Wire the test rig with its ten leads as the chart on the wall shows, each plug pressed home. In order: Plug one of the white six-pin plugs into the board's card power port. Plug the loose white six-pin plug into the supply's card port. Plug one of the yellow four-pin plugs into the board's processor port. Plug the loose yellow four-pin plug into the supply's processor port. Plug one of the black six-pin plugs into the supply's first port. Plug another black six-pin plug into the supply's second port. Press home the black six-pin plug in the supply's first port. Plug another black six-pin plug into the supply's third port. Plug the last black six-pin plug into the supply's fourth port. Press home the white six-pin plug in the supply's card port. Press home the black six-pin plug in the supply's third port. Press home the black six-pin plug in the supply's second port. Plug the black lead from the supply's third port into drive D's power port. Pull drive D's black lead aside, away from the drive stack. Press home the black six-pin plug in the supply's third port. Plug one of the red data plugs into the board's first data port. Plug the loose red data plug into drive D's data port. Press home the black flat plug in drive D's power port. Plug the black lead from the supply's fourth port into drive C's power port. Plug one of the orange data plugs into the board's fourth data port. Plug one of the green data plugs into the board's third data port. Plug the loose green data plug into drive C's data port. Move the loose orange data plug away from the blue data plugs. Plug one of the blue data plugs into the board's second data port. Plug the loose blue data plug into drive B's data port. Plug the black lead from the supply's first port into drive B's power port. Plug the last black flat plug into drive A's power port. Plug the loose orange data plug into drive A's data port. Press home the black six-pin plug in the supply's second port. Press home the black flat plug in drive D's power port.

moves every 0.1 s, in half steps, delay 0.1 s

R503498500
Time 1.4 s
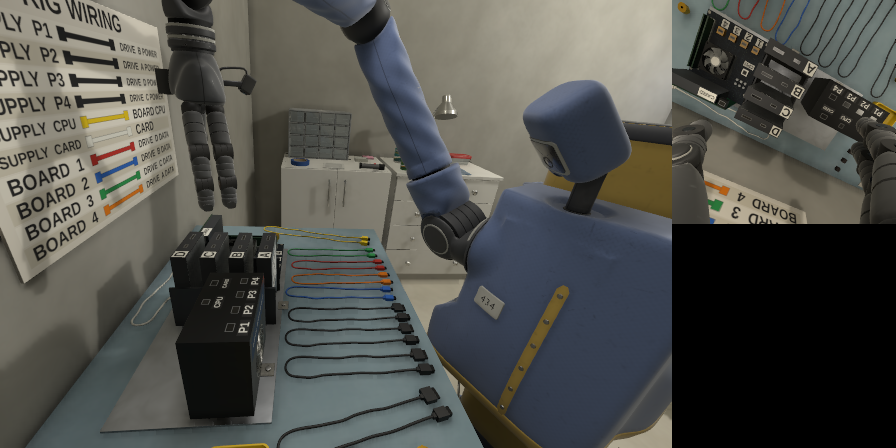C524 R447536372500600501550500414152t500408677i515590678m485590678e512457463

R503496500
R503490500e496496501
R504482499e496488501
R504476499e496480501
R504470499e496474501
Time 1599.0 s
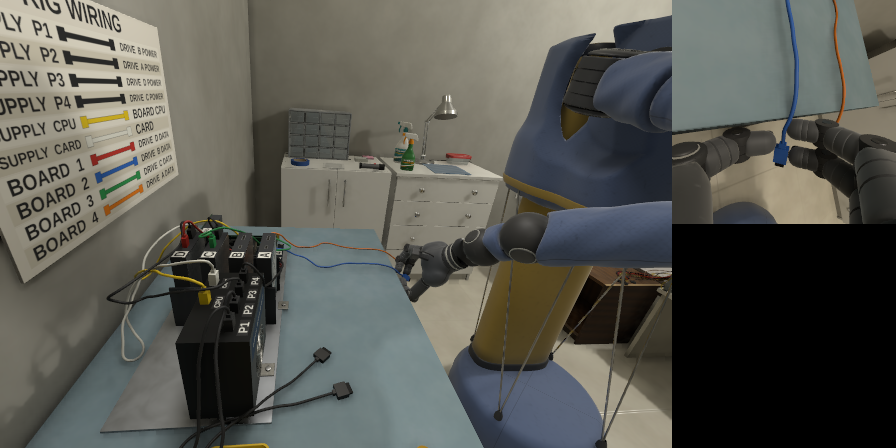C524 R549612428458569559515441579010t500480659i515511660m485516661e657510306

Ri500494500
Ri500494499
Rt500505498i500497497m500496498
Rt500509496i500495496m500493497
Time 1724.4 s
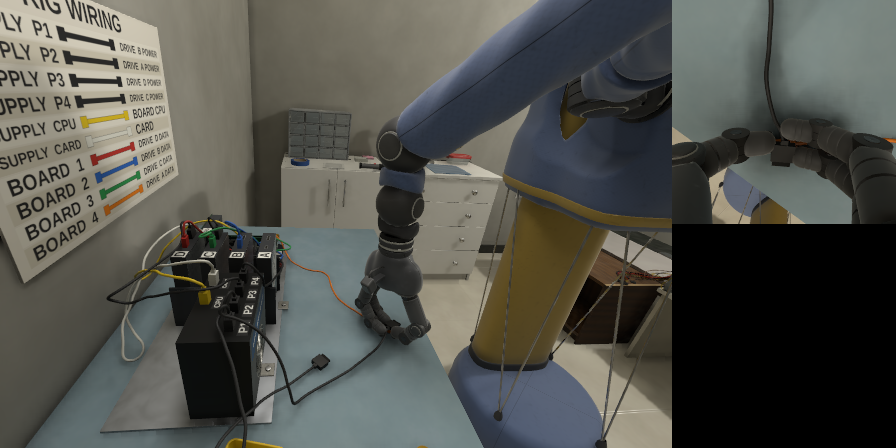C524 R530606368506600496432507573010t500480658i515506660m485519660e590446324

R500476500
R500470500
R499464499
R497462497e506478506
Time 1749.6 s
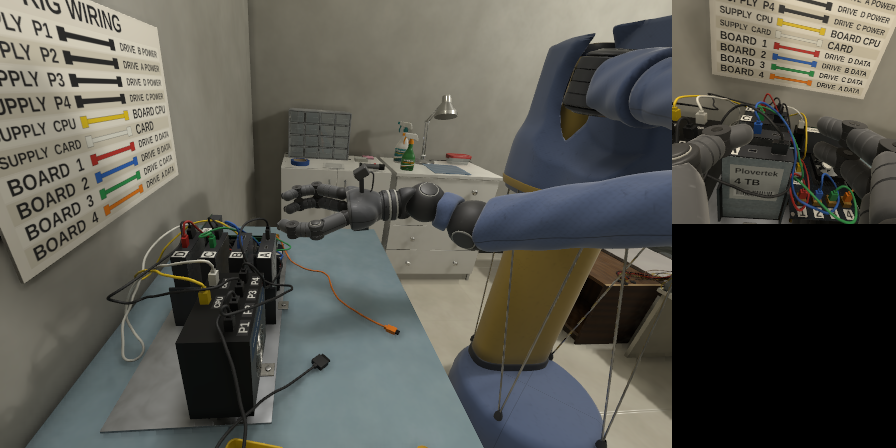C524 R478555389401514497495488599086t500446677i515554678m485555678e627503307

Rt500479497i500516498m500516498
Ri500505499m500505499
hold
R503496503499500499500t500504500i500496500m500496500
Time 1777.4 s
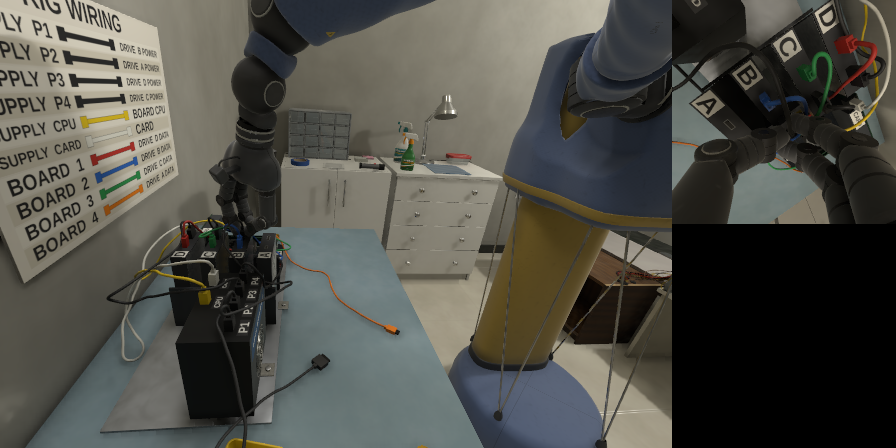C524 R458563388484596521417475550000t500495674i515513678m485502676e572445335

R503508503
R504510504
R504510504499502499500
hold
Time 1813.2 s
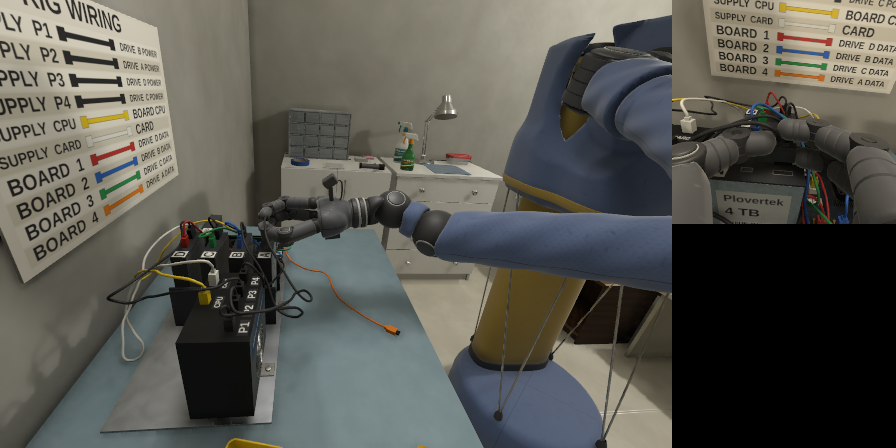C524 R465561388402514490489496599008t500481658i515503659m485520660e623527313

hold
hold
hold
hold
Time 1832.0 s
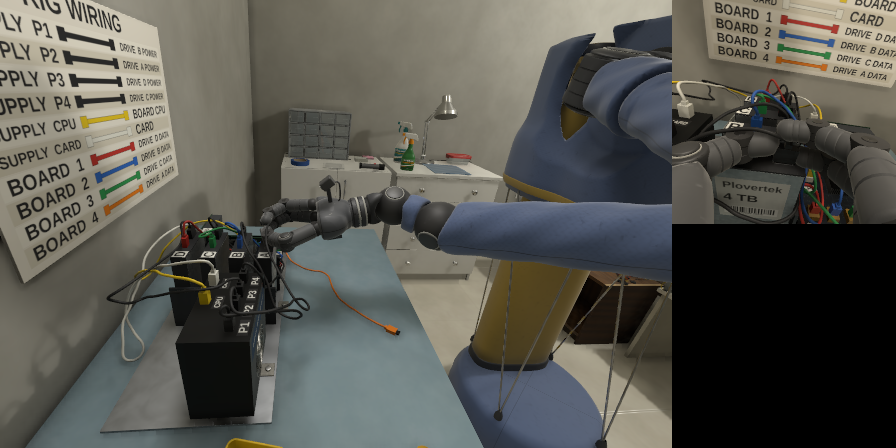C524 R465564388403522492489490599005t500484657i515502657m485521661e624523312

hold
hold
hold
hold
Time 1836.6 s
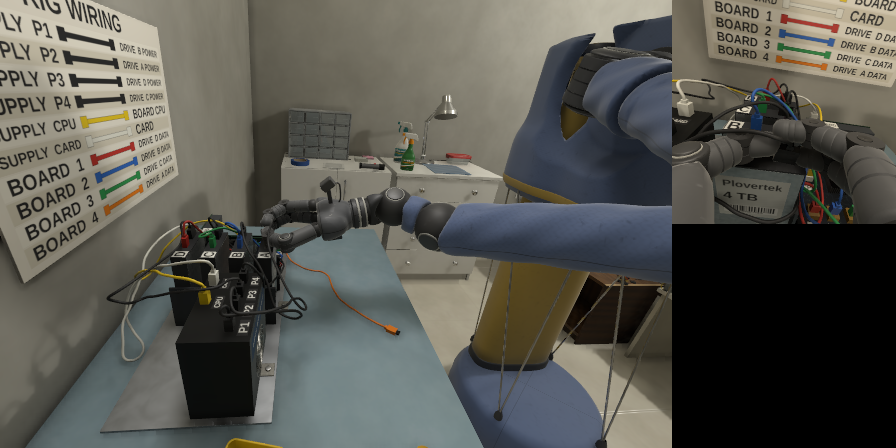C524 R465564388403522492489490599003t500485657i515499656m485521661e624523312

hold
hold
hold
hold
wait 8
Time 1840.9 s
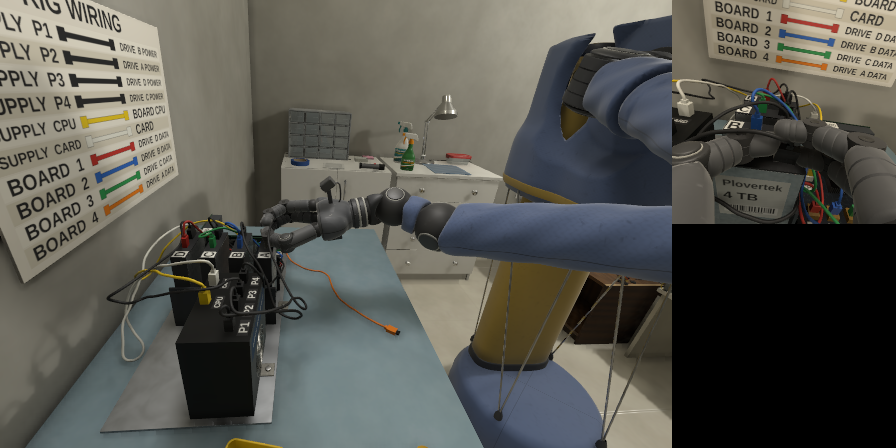C524 R465564388403522492489490599004t500485657i515500657m485522661e624523312

Rt500502499i500507502m500492497
Rt500494501i500518503m500499498
Rt500488502i500520501m500504498
Rt500488502i500522501
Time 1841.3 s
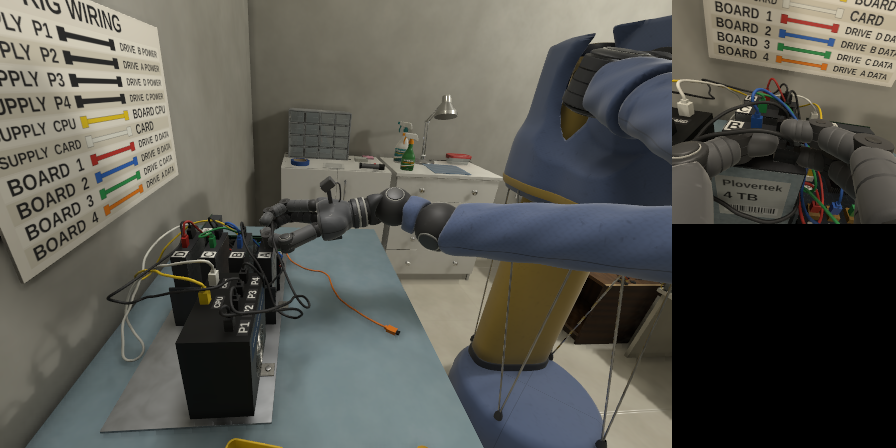C524 R465564388403522492489490599012t500481658i515510659m485522661e624523312

Rt500492501i500514501m500505500
Rt500498500i500507501
Rt500500499i500501500m500504500
Rm500504501
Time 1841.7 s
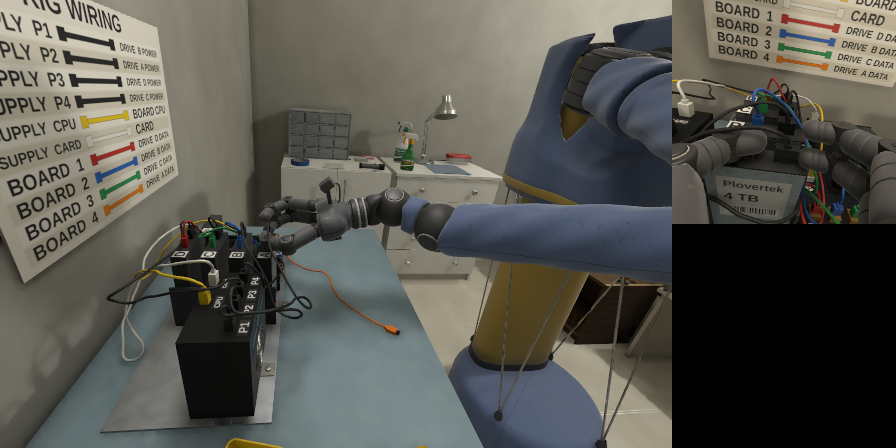C524 R465564388403522491489490599032t500472659i515527660m485525659e624523312

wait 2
Rm500501501
R503496503
R501496501e494494500
R503496500m500500501
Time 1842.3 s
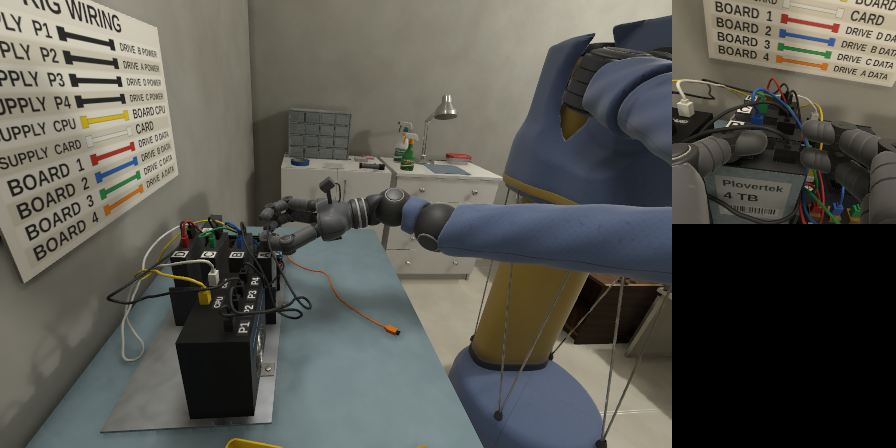C524 R465564388403522491489491599032t500472658i515526660m485528660e624523312

R514496503
R527496505m500499500
R532496505m500498499
R534494503m500498499
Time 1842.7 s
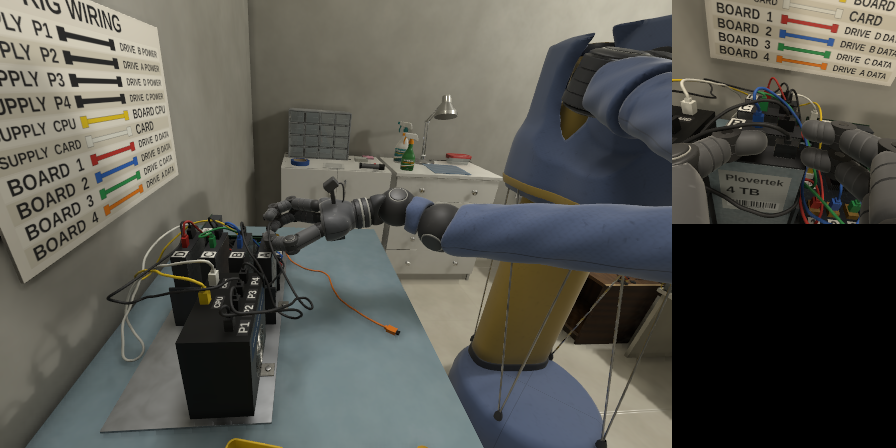C524 R468564388403522491489491599033t500472658i515526660m485528661e626523311

R537486506m500498499e523496495
R541478508m500499500e523484492
R545466506
R542460506
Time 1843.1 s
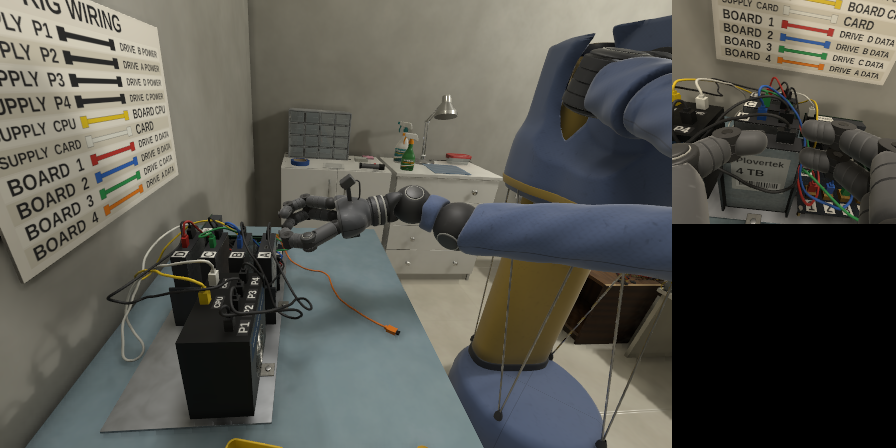C524 R475562389403522491489491599032t500472658i515526660m485526660e632522310

R528472506
R511488503
hold
hold
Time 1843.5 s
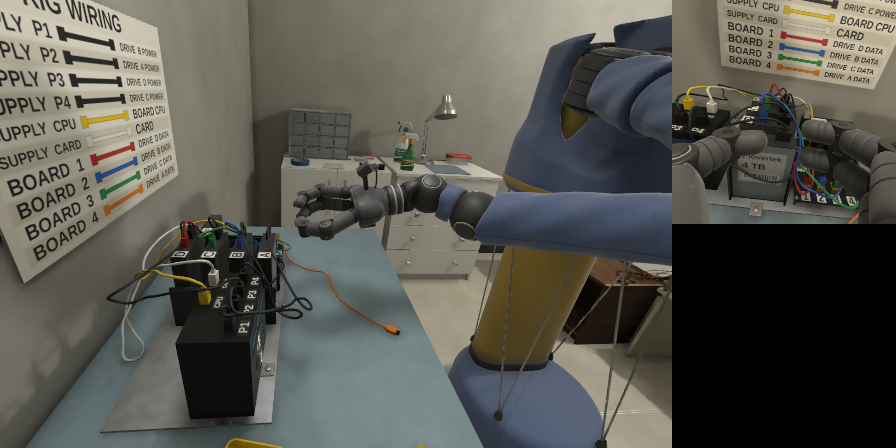C524 R482557389403522491489491599032t500472658i515526660m485526660e637519309

Rt500500501i500500501
Rt500493508i500507508m500507507
Rt500474518i500527518m500527518
Rt500457519i500549518m500549518
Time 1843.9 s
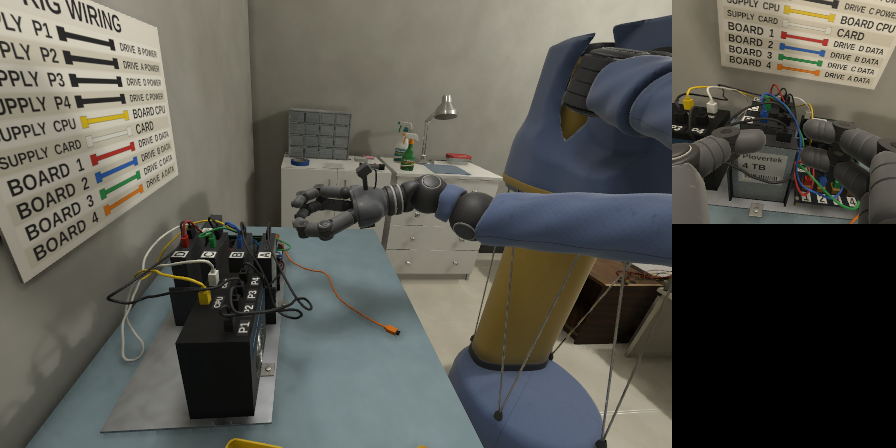C524 R481557389403522491489491599041t500467664i515531666m485531665e637519309

Rt500451510i500553509m500553509
Ri500535500
Rt500479496i500516497m500517497
Rt500491497
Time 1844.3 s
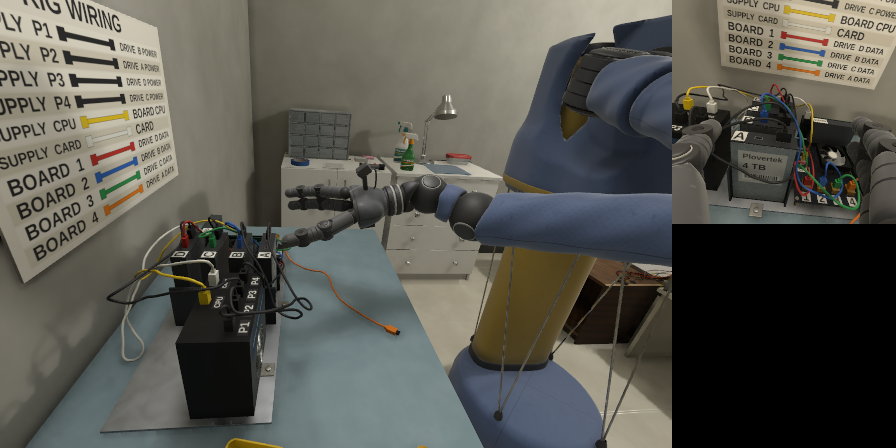C524 R481557389403522491489491599150t500415679i515587679m485588679e637519309

hold
R501496501500500497500t500504500i500496500m500496500
R501490501502498490500t500512500i500488500m500488500e489460491
R503484500503496480500t500512500i500489500m500488500e472410486
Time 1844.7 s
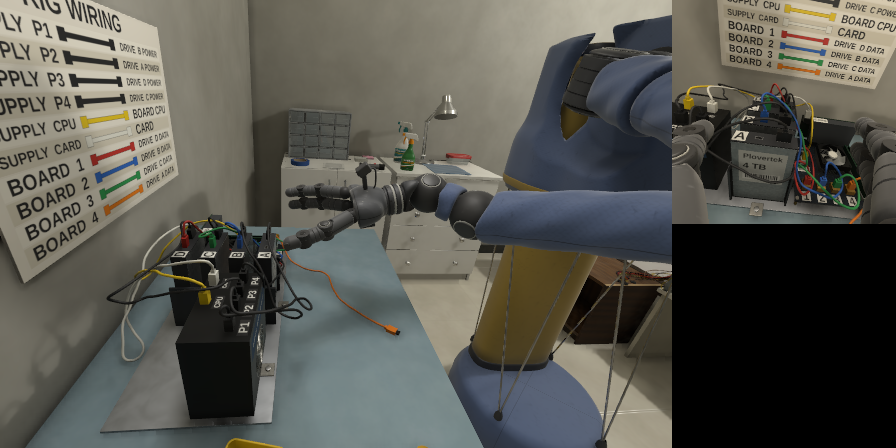C524 R481557389403523491489491599152t500412677i515586679m485587678e636518308

R504482499503494475500t500509499i500490499m500489499e455360482
R504482496503494475500t500506500i500490500m500489500e442336489
R504484496505494476500t500506500i500489500m500488500e435336505
R504484496506494475500t500506500i500488500m500488500e428342512
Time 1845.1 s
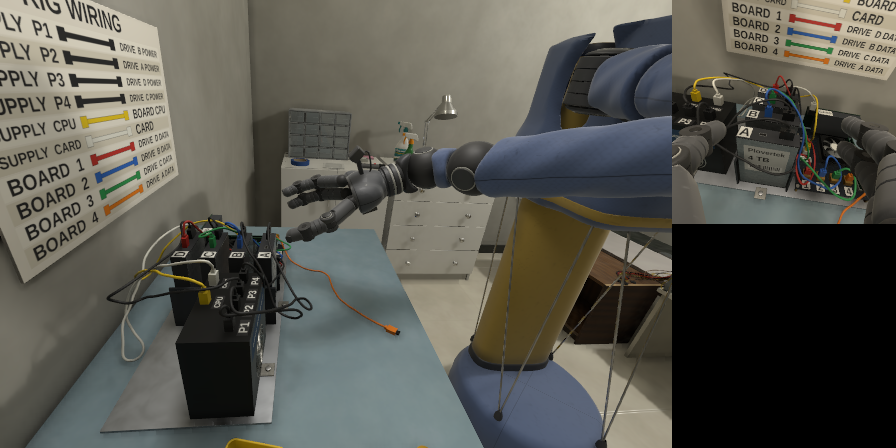C524 R482554388408538488483490598124t500425677i515571678m485571678e629495306

R503482497506494472500t500507500i500489500m500488500e422344526
R502482493507492470500t500507500i500489500m500488500e422342537
R503480492509492469500t500508500i500488500m500488500
R503478494510492465500t500509500i500488500m500488500
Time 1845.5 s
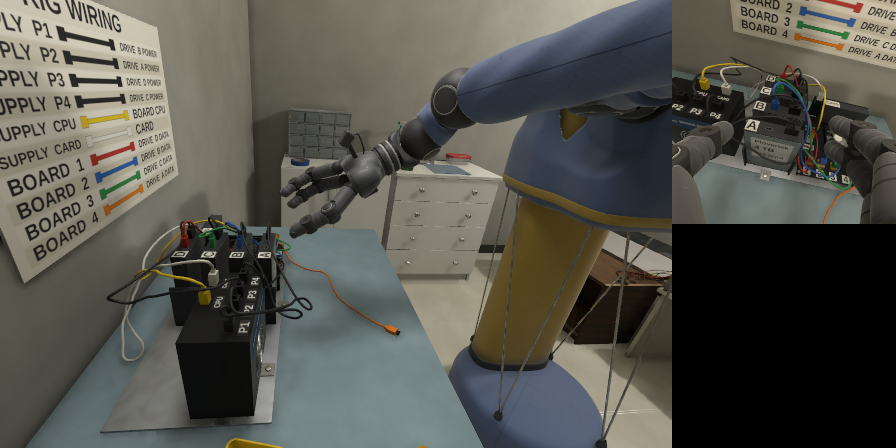C524 R482551386418555487477489597101t500433677i515557678m485556678e615463310

R503476494510490462500t500509500i500488500m500488500
R502476493512488461500t500509500i500488500m500488500
R503478494513490462500t500509500i500488500m500488500
R501478496515490463500t500509500i500488500m500488500
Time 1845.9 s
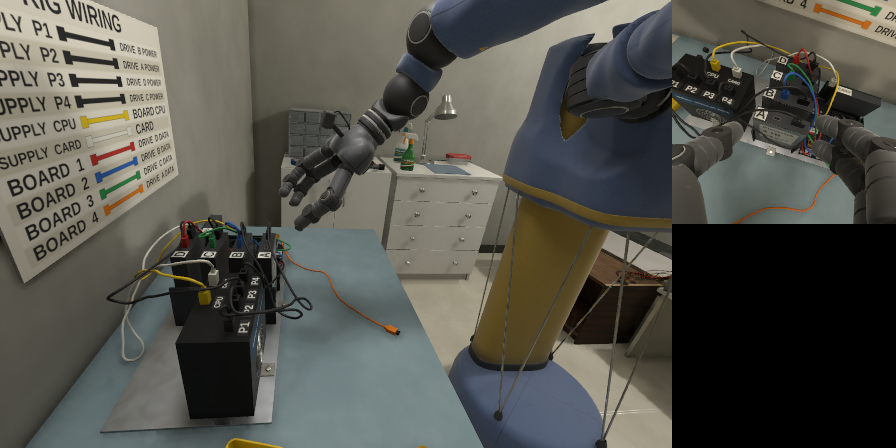C524 R483548384436576487467488594075t500444677i515543678m485541678e605440319

R499480496516488465500t500511500i500488500m500488500e466460531
R496482499517486466500t500512500i500487500m500488500e463472528
R493486501519486468500t500512500i500487500m500488500e460488522
R491488503520486469500t500513500i500494500m500495500e459494521
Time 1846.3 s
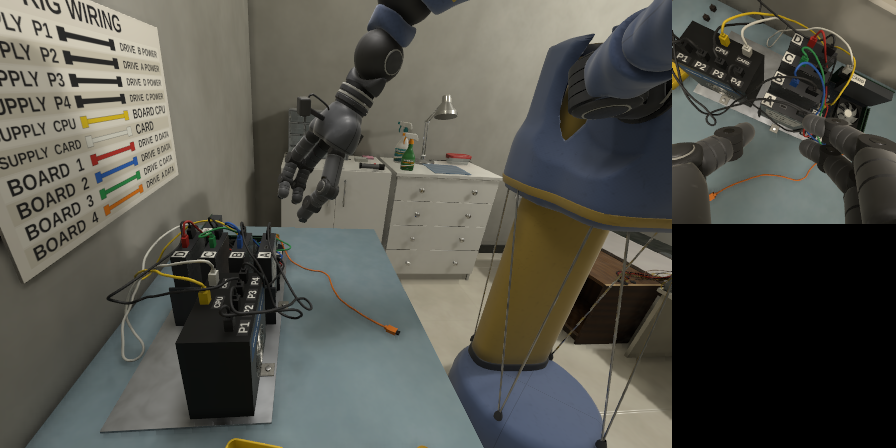C524 R483545383458590492456486589047t500458677i515528678m485527678e600430325

R490490504519484471500t500513500i500495500m500496500e455504519
R487496507519482473500t500513500m500498500e449514519
R483502511519478476500t500502499i500497499m500497499
R477506517519474479500t500504498i500495498m500495498
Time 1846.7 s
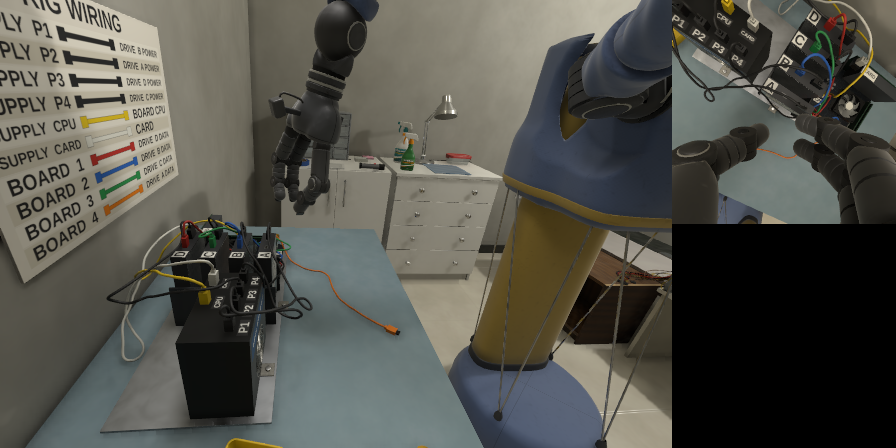C524 R480544384478597502441485580025t500474677i515521678m485521678e592429329

R473512521517472483500t500502500i500499500m500499500
R469518525517470486500t500506499i500498500m500499500
R469520528516468487500t500507498i500497499m500497499
R467520529516468490500t500508497i500495498m500494498
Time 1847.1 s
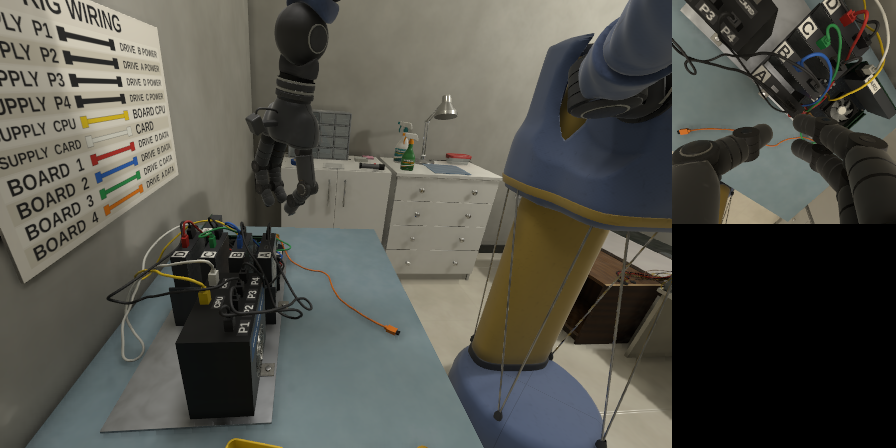C524 R474548388489599512424484563019t500477676i515518678m485519677e582436332

R474518525513474493500t500500501i500503501m500502501
R489508514507486496500
hold
Rt500498501
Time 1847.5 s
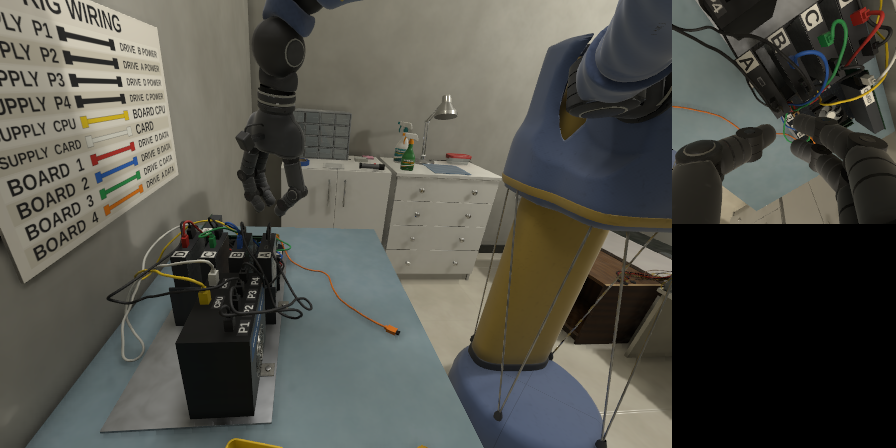C524 R469551392492598518414484549018t500479676i515520678m485519678e576444333

hold
hold
hold
hold
R503510497
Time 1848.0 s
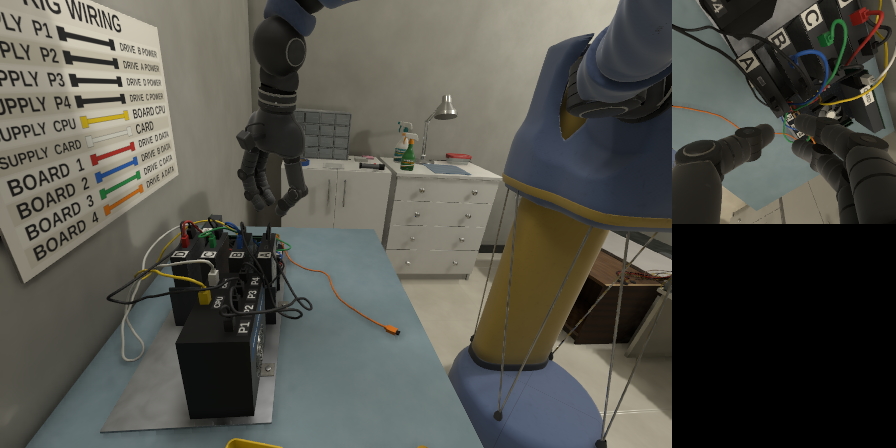C524 R470551392491598518414483549020t500478677i515520678m485520678e576444333

R503524494
R502530493
R501526496
R503518497
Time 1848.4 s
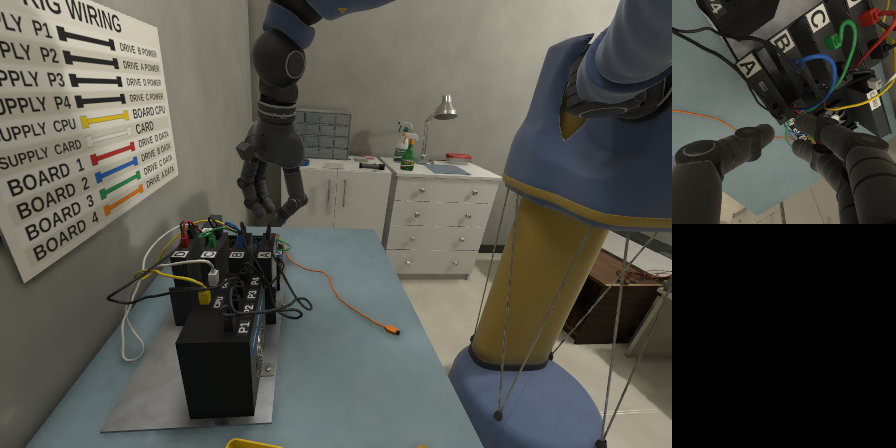C524 R470556391491598518414483549020t500478677i515520678m485520678e575447332

R503512500
R503510500e491508503
R501508501e491508503
R501504501e491510503
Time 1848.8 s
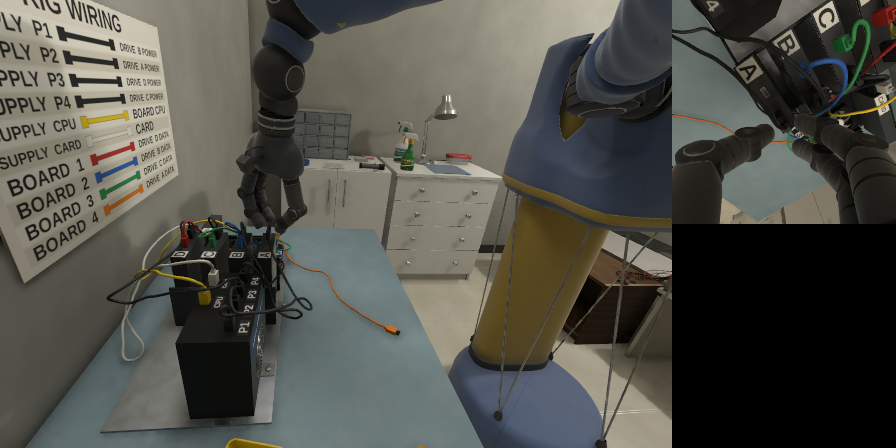C524 R470560390491598518414483549020t500478677i515520678m485520678e575449332

Re491510503
hold
hold
Rt500504500i500495500m500496500
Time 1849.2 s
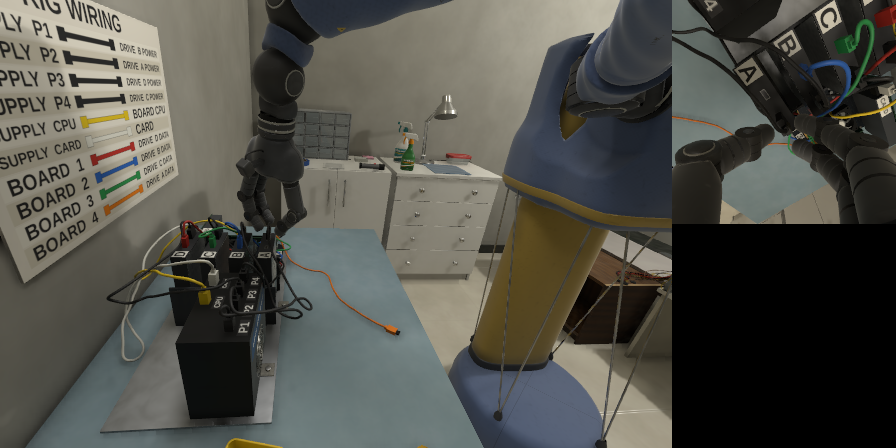C524 R469561390491598518414483549020t500478677i515520678m485520678e575449331

Rt500505500m500495500
Rt500505500i500494500m500495500
Rt500505500i500494500m500495500
Rt500505500i500494500m500495500
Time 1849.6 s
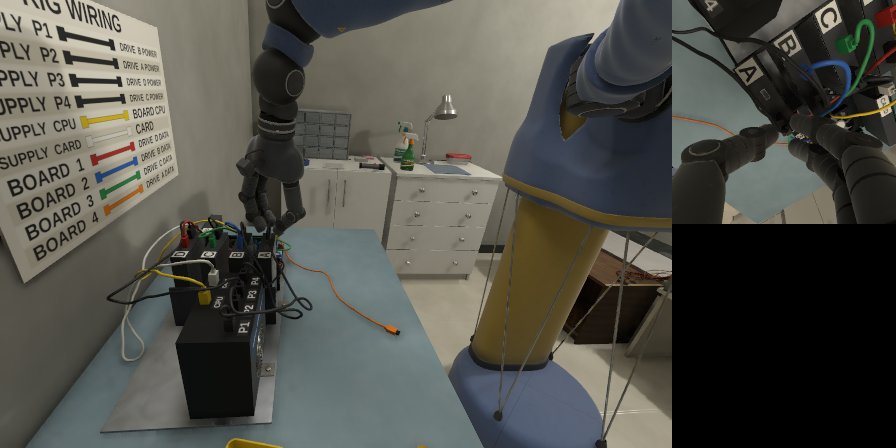C524 R470561390491598518414483549010t500483677i515515678m485515678e575449331

Rt500505500i500494500m500495500
Rt500505500i500499500m500495500
Rt500505500m500495500
Rt500503498i500495498m500498499
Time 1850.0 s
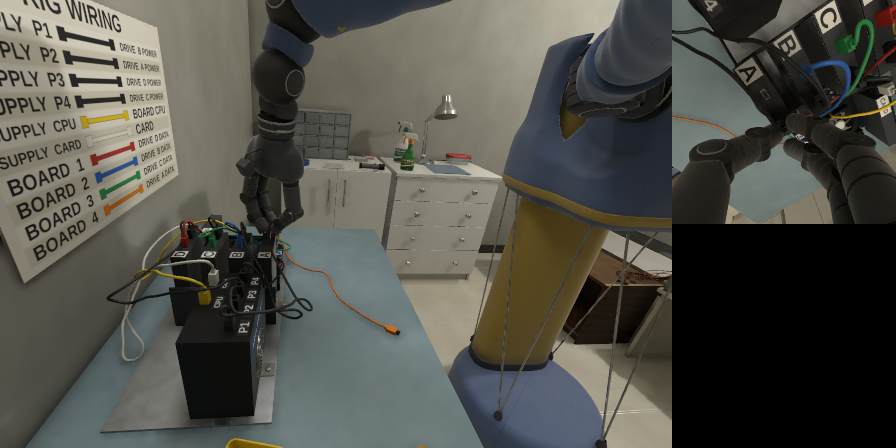C524 R470561390491598518414483549000t500488677i515512679m485509678e575449331

Rt500505497i500491497m500497498
Rt500503497
Rt500505498m500498499
hold
hold
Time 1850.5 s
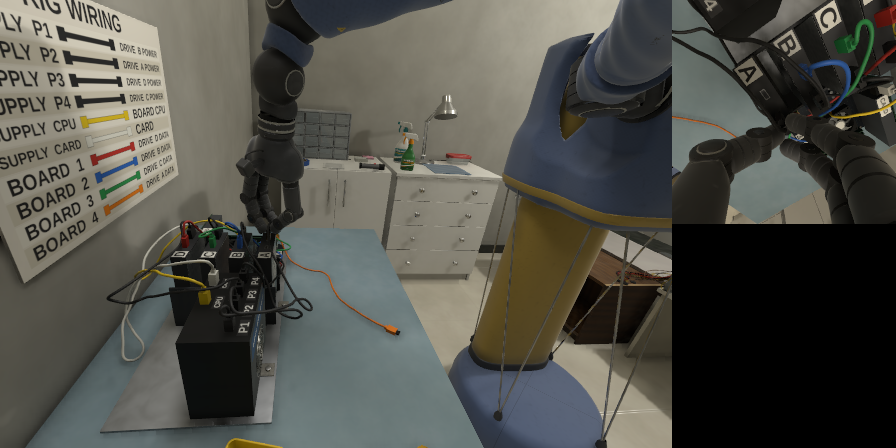C524 R470561390491598518414483549000t500490676i515511679m485506676e575449331

Rt500509496i500490496m500496498
R501498501t500512494i500487494m500494497
R501500501m500494497
R501500501500502500500m500495498
R503500503500498500500t500513494i500485494m500494498
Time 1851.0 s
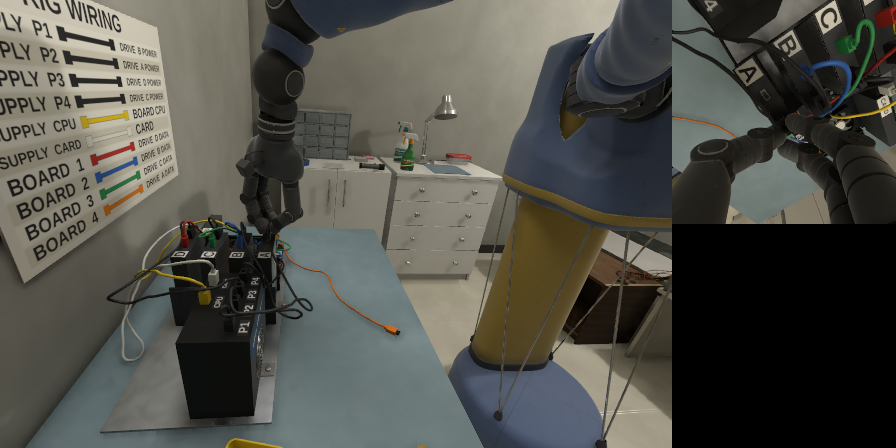C524 R469561390491598518415483549000t500491675i515511678m485504675e575449331

R503502503500494500500t500516493i500483493m500492497
R503502503500500500500t500518491i500481492m500490496
R501504501500504500500t500521489i500478490m500488494
R500506503t500523487i500476489m500487493
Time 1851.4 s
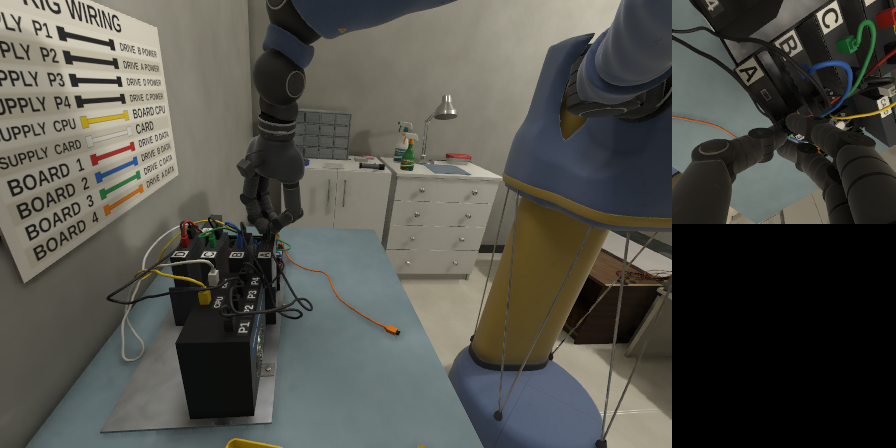C524 R470561390491598518414483549000t500492675i515511679m485502675e575450331

R501506504500498500500t500525485i500474487m500485491
R503506503
hold
hold
